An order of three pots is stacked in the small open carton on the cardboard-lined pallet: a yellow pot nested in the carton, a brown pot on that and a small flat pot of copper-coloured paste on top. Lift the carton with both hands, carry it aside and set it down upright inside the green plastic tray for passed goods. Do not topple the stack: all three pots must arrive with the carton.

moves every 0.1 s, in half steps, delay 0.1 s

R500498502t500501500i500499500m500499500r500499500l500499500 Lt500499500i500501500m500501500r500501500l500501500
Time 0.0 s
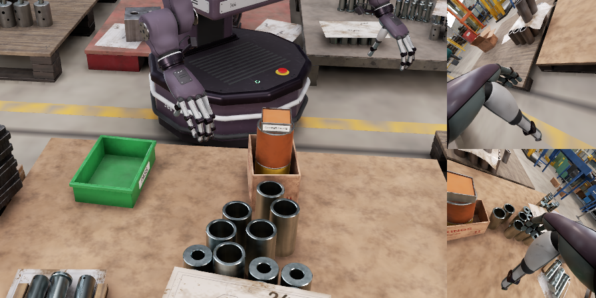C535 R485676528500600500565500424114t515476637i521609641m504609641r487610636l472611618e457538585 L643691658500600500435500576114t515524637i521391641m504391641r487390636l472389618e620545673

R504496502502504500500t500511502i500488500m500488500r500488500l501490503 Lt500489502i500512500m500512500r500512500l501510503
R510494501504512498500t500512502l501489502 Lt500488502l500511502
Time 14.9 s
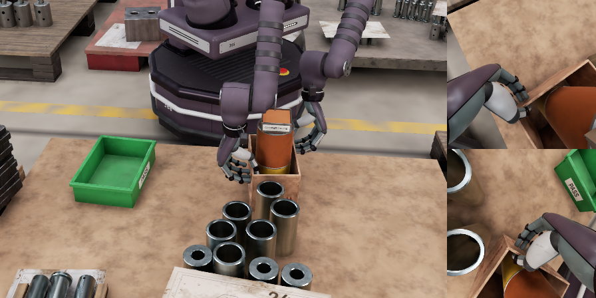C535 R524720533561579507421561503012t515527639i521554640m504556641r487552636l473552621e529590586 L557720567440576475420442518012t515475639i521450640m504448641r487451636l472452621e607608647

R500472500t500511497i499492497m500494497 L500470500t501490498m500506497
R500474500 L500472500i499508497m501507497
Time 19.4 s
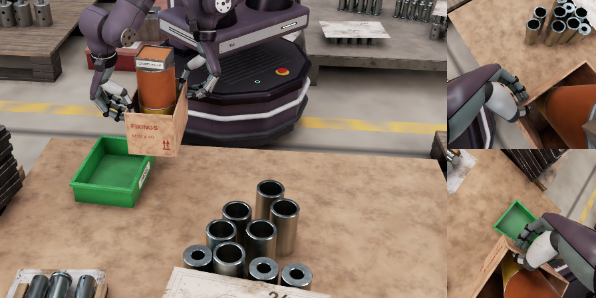C535 R439679543560580500420559513008t515530639i521553640m504554640r487551635l473552621e485561588 L476678573439577482421444527008t515473639i521450640m504449640r487452636l472452621e560584637

R380522509498506494500 L384522501501506508500
R382528509498506494500 L386528499501506508500
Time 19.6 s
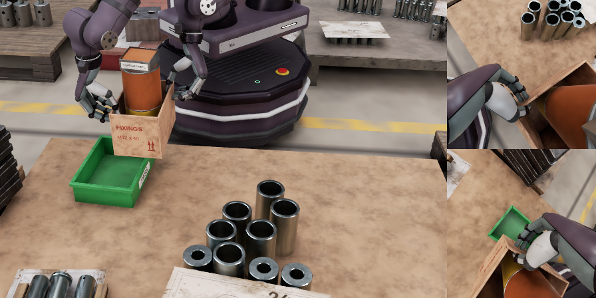C535 R430681544560580499420559513008t515530639i521553640m504554640r488551635l473552621e479564586 L467680573439577483422444528008t515473639i521450640m504449640r487452636l472452621e553588636

R390536509500506494500 L394534498501506508500
R402542508500506494500 L408540499
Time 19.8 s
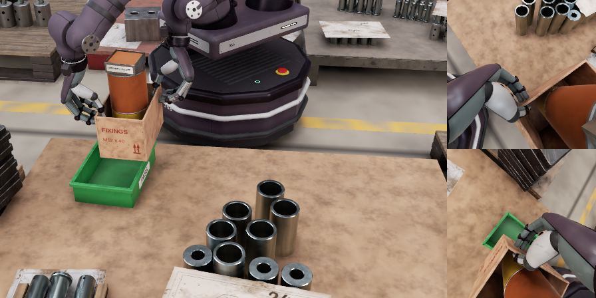C535 R422683544560580499421559514008t515530639i521553640m504555640r487551635l473552621e473568583 L460682573438577483422444528008t515473639i521450640m504449640r487452636l472452621e545592635

R422546506 L426546498499506508500
R442548505 L446548498
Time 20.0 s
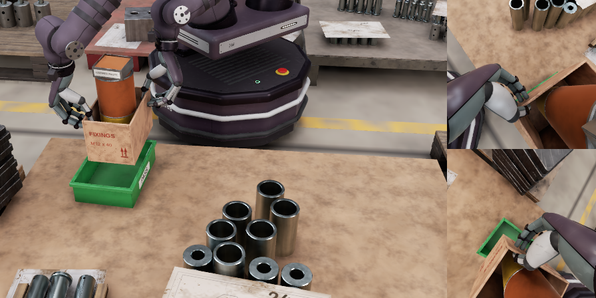C535 R412687545559580498421559515008t515530639i521553640m504554640r487551635l473552621e467573581 L450686573438577484423444529008t515473639i521450640m504449640r487452636l472452621e537596635

R464546503498504494500 L464544497
R480540504 L482538497
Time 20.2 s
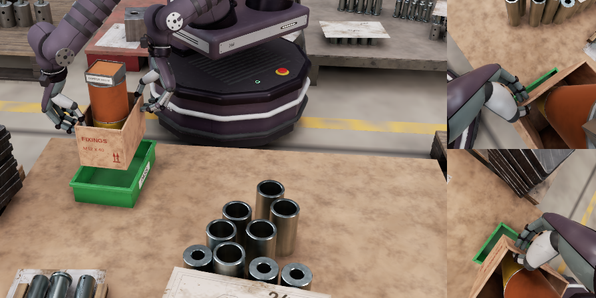C535 R408690545559580498421559516008t515530639i521553640m504555640r487551635l473552621e463577579 L446690573438577485423444530008t515473639i521450640m504449640r487452636l472452621e532601636

R492528503 L492526499500502506500
hold
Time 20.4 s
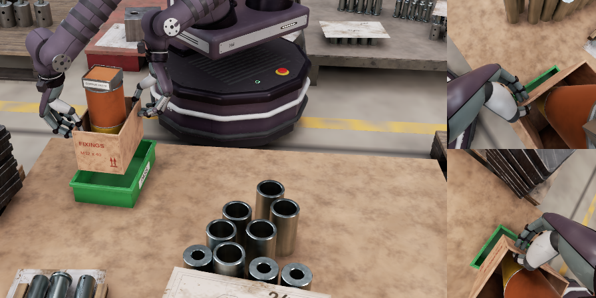C535 R406695545559580497421559516008t515530639i521553640m504554640r487551635l473552621e461581578 L444694573438577485423444530008t515473639i521450640m504449640r487452636l472452621e530604636

R500504502
hold
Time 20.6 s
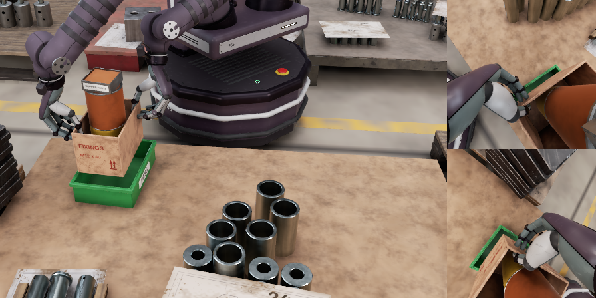C535 R406696545559580497421559516008t515530639i521553640m504554640r487551635l473552621e460582578 L444695573438577485423444530008t515473639i521450640m504449640r487452636l472452621e529605636

Rt500520494m500488494
hold
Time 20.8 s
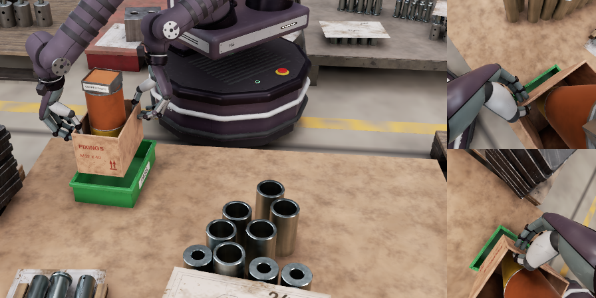C535 R406697545559580497421559516008t515530639i521553640m504554640r487551635l473552621e460582578 L444696573438577485423444530008t515473639i521450640m504449640r487452636l472452621e529606636

L500496500
R502504502 L502504500
R504516500 L502516500
